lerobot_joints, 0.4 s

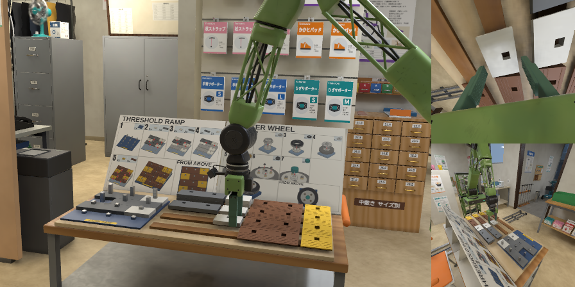R joints 6 42 124 0 14 -6, 711 -69 32, 0 0 -100, 1 -100 0, 70. Torso joints 586. Base. Camera 491 1097 478, 23 -95 -19, -97 -24 3
{"j1.pos": 6.0, "j2.pos": 42.0, "j3.pos": 123.8, "j4.pos": -0.1, "j5.pos": 14.2, "j6.pos": -6.4, "grip.pos": 67, "t1.pos": 586.0, "forward.pos": 0.0, "left.pos": 0.0, "turn_left.pos": 0.0}

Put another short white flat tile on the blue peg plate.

{"j1.pos": 6.0, "j2.pos": 42.1, "j3.pos": 123.8, "j4.pos": -0.1, "j5.pos": 14.1, "j6.pos": -6.4, "grip.pos": 30, "t1.pos": 586.0, "forward.pos": 0.0, "left.pos": 0.0, "turn_left.pos": 0.0}
